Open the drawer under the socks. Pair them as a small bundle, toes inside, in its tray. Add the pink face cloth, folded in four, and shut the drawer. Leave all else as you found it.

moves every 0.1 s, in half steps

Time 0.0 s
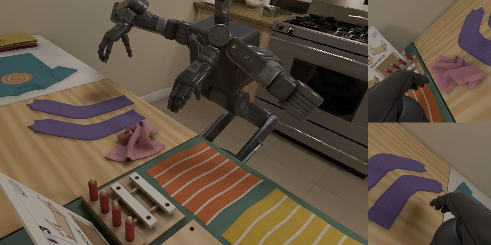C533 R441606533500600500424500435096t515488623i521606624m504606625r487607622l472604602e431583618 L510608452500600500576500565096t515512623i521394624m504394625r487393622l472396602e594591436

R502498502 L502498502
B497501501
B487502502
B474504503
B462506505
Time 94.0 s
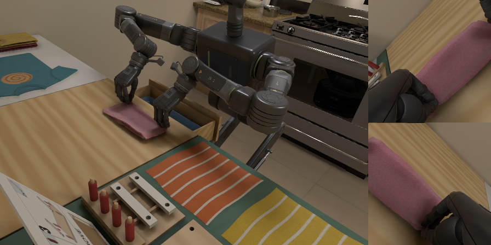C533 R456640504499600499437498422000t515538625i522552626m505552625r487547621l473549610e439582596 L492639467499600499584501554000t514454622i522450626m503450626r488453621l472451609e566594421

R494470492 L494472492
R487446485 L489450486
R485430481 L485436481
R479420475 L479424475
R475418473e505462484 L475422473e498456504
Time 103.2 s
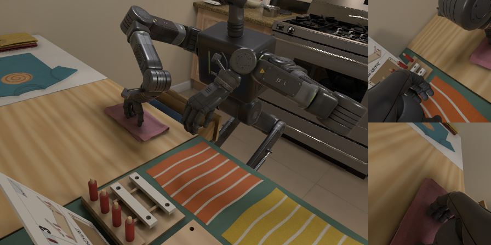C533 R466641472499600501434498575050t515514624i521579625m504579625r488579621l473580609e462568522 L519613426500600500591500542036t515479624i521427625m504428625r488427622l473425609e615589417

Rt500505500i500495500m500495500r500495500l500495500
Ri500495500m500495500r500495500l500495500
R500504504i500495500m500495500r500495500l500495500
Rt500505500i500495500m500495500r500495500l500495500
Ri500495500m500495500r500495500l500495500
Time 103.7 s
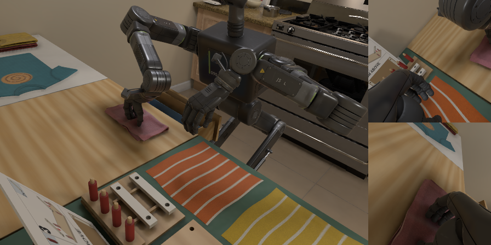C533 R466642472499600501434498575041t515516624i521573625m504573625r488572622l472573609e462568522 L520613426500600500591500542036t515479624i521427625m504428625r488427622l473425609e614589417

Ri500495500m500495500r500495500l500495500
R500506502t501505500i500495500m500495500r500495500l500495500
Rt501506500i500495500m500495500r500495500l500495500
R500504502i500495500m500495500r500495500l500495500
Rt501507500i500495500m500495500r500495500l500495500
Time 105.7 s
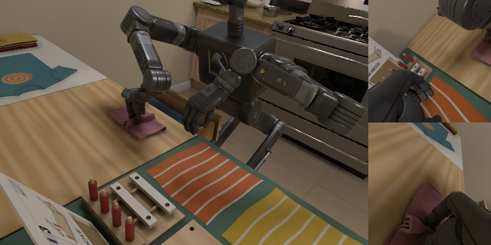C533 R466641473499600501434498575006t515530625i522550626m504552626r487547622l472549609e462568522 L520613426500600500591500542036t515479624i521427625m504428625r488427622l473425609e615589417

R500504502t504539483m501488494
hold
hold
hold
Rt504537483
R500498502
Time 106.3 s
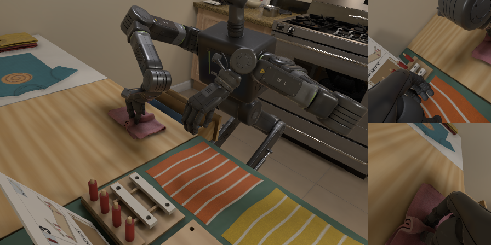C533 R466641472499600501434498575004t515532624i522551626m507552626r487547622l472549609e462568522 L520613426500600500591500542036t515479624i521427625m504428625r488427622l473425609e614589417

R500494502
R500488502
R500470502498498500500
R500446498496496498500
R500422490492492494500
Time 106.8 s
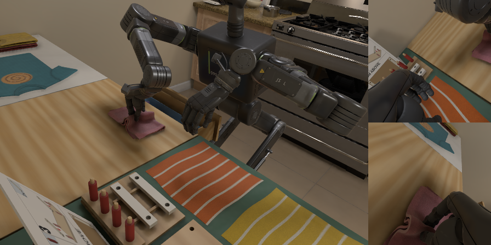C533 R466636472499600501433499575004t515533624i522551626m507552626r487547622l472549609e462565523 L519613426500600500591500542036t515479624i521427625m504428625r488427622l473425609e614588417

R503412482490488490500
R503410470485488485500
R503412460483490483500
R504420450479492479500
R504426444479496479500i497478489m498487494
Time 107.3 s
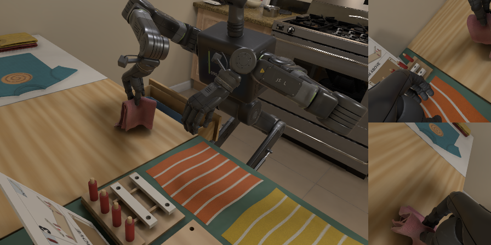C533 R467616464511599489428516568004t515532625i521550626m507552626r488547622l472549609e463558527 L519613426500600500591500542036t515479624i521427625m504428625r488427622l473425609e615588417

R504440448479498479500 L500498502
R503454460485500485500
R503472476490500490500t505538482
Rm503489494
hold
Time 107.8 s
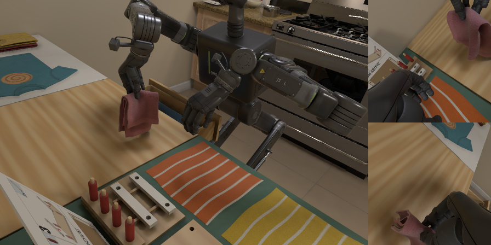C533 R469607454523595479431531565002t515532625i521550626m502549626r488547622l472549609e465557525 L519613426500600500591500542036t515479624i521427625m504428625r488427622l473425609e615588417

R500500504498500500500
hold
R500498502
hold
hold
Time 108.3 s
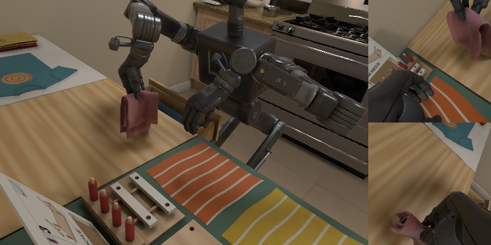C533 R469607454523595479431531565002t515532625i521550626m502549626r488547622l472549609e465557525 L519613426500600500591500542036t515479624i521427625m504428625r488427622l473425609e615588417

hold
hold
hold
hold
hold
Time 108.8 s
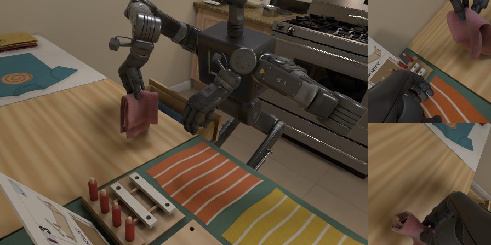C533 R469607454523595479431531565002t515532625i521550626m502549626r488547622l472549609e465557525 L519613426500600500591500542036t515479624i521427625m504428625r488427622l473425609e615588417

hold
hold
hold
hold
hold
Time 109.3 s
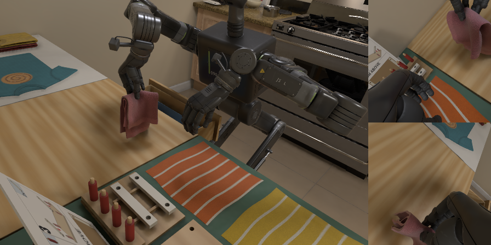C533 R469607454523595479431531565002t515532625i521550626m502549626r488547622l472549609e465557525 L519613426500600500591500542036t515479624i521427625m504428625r488427622l473425609e615588417

hold
hold
hold
hold
hold
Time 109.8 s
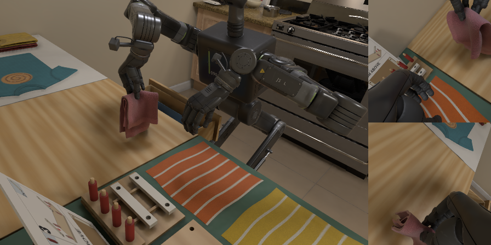C533 R469607454523595479431531565002t515532625i521550626m502549626r488547622l472549609e465557525 L519613426500600500591500542036t515479624i521427625m504428625r488427622l473425609e615588417

hold
hold
hold
hold
hold
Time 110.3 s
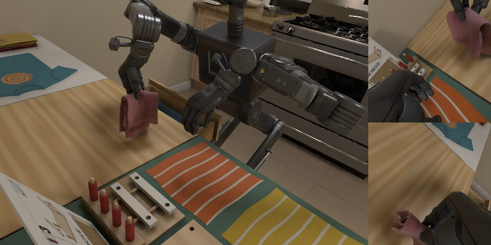C533 R469607454523595479431531565002t515532625i521550626m502549626r488547622l472549609e465557525 L519613426500600500591500542036t515479624i521427625m504428625r488427622l473425609e615588417

hold
hold
hold
hold
hold
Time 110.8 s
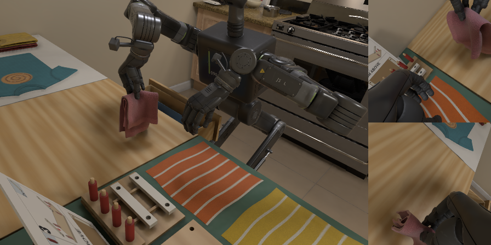C533 R469607454523595479431531565002t515532625i521550626m502549626r488547622l472549609e465557525 L519613426500600500591500542036t515479624i521427625m504428625r488427622l473425609e615588417

hold
hold
hold
hold
hold
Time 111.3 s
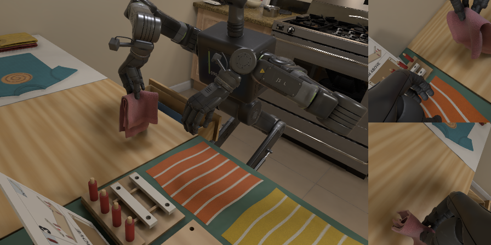C533 R469607454523595479431531565002t515532625i521550626m502549626r488547622l472549609e465557525 L519613426500600500591500542036t515479624i521427625m504428625r488427622l473425609e615588417

hold
hold
hold
hold
hold
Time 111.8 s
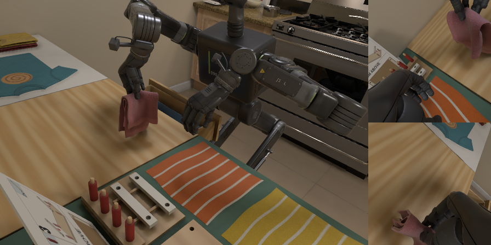C533 R469607454523595479431531565002t515532625i521550626m502549626r488547622l472549609e465557525 L519613426500600500591500542036t515479624i521427625m504428625r488427622l473425609e615588417

hold
hold
hold
hold
hold
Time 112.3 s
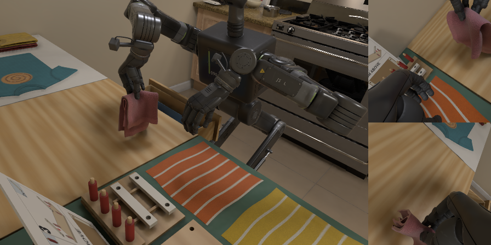C533 R469607454523595479431531565002t515532625i521550626m502549626r488547622l472549609e465557525 L519613426500600500591500542036t515479624i521427625m504428625r488427622l473425609e615588417

hold
hold
hold
hold
hold
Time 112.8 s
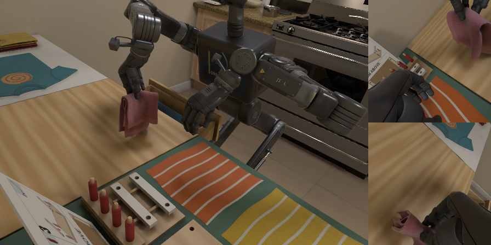C533 R469607454523595479431531565002t515532625i521550626m502549626r488547622l472549609e465557525 L519613426500600500591500542036t515479624i521427625m504428625r488427622l473425609e615588417

hold
hold
hold
B498500500
B490499500
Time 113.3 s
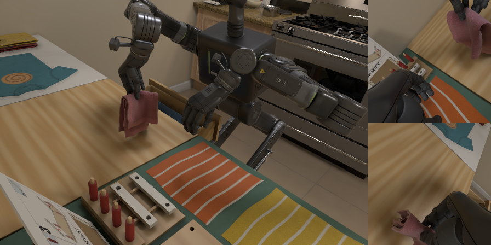C533 R469607454523595479431531565002t515532625i521550626m502549626r488547622l472549609e465557525 L519613426500600500591500542036t515479624i521427625m504428625r488427622l473425609e615588417

B477497500
B464496500
B452495500
B444494499
B438493499
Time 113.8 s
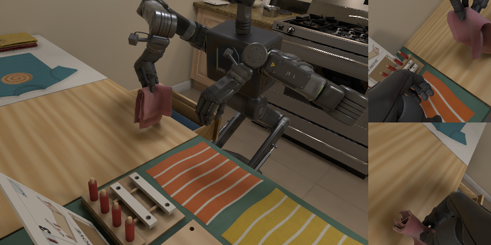C533 R481606470523595479431531565002t515532625i521550626m502549626r488547622l472549609e477556541 L532613442500600500591500541036t515479624i521427625m504428625r488427622l473425609e627588432

B435492500
B434492500
B436493500
B441494499
B449495500
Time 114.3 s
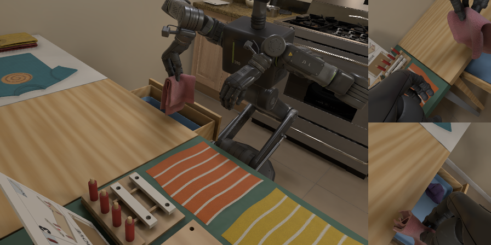C533 R502606496523595478431531565002t515532625i521550626m502549626r488547622l472549609e499557567 L553613468500600500591500541036t515479624i521427625m504428625r488427622l473425609e648588458

B459495500
B471497500
B484498499
hold
hold
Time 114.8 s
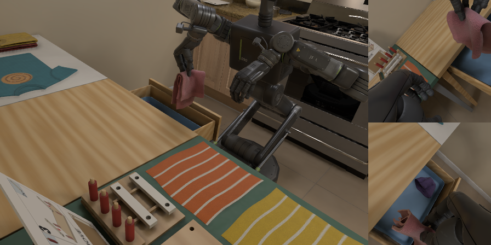C533 R511607507522595478431531565002t515532625i521550626m502549626r488547622l472549609e507557577 L561613479500600500591500541036t515479624i521427625m504428625r488427622l473425609e656589469

hold
hold
hold
hold
hold
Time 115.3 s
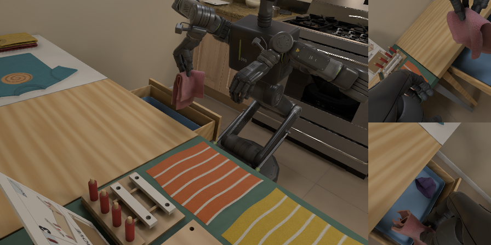C533 R510607506523595479431531565002t515532625i521550626m502549626r488547622l472549609e507557578 L561613478500600500591500541036t515479624i521427625m504428625r488427622l473425609e656588469

hold
R500498502 L500498502
hold
hold
hold
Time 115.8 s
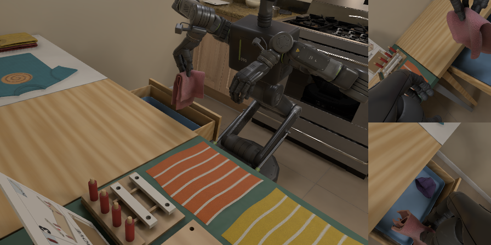C533 R510607506523595479431531565002t515532625i521550626m502549626r488547622l472549609e507557578 L561613478500600500591500541036t515479624i521427625m504428625r488427622l473425609e656588469

hold
hold
hold
hold
R500516502
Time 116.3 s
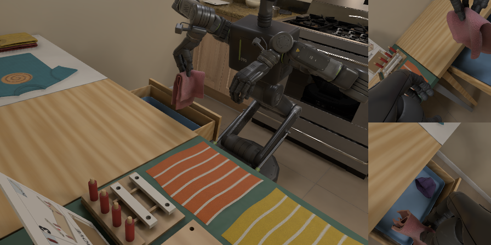C533 R510607506523595479431531565002t515532625i521550626m502549626r488547622l472549609e507557578 L561613478500600500591500541036t515479624i521427625m504428625r488427622l473425609e656588469

R498536502
R496570500498500498500
R496592498
R496608498498500498500
R498612498498500498500
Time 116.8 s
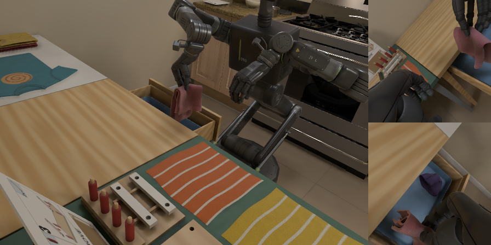C533 R510624505523595478431532565002t515532625i521550626m502549626r488547622l472549609e503565576 L561613478500600500591500541036t515479624i521427625m504428625r488427622l473425609e656588469

R496612498
R494610500498500498500
R484600509498500498500
R475588521
R465574535e475530519
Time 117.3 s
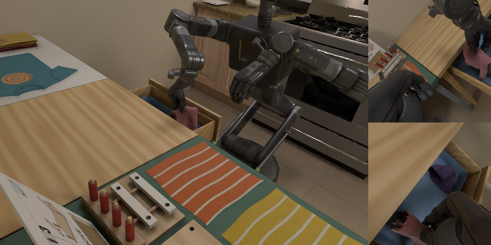C533 R507649506525594477432534565002t515532625i521550626m502549626r488547622l472549609e499578576 L561613478500600500591500541036t515479624i521427625m504428625r488427622l473425609e656588469

R458566541500500502500
R456562542502500504500
R458562541506500506500
R461558539508500506500
R463554537508500508500
